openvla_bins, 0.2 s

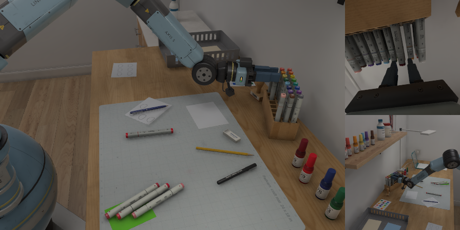R 326 -129 917, 99 8 -11, 14 -58 81, 28. Camera 589, 0 -81 -58

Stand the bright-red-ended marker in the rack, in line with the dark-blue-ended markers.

108 127 127 128 124 133 76
